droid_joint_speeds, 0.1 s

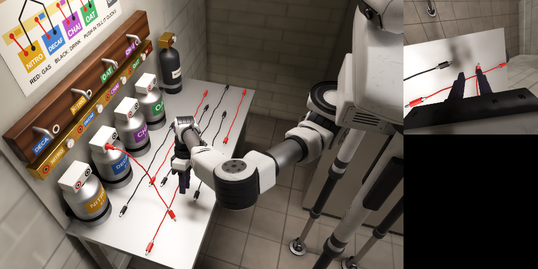R joints -64 102 108 120 -81 -92 123, 631 149 106, -8 43 -90, 1 90 43, 28. Torso joints 646. Base. Camera 357 671 987, 25 -64 -73, -95 -32 -4

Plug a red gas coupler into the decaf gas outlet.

[-0.15, -0.16, -0.02, -0.44, -0.15, 0.17, 0.46, 0.75, -0.001, 0.000, 0.000, 0.00]
